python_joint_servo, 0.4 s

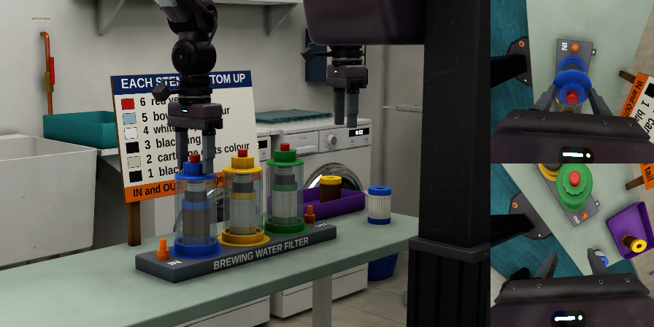R joints 100 65 -115 131 -75 -8 91, 337 -245 1046, 0 0 -100, 89 -46 0, 58. L joints 99 27 -127 108 -57 -2 -101, 413 116 982, 0 0 -100, 100 2 0, 64. Torso joints 891. Base. Camera -693 1011 1218, 72 -67 -16, -68 -73 0
right.servo_j([1.743, 1.139, -2.016, 2.286, -1.306, -0.134, 1.592])
right.gripper.move(0.058)
left.servo_j([1.730, 0.466, -2.210, 1.878, -0.992, -0.030, -1.762])
left.gripper.move(0.064)
torso.move(0.891)
base.move(0.000, 0.000, 0.000)

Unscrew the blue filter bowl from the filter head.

left.servo_j([1.727, 0.475, -2.204, 1.883, -0.992, -0.040, -1.732])
left.gripper.move(0.037)
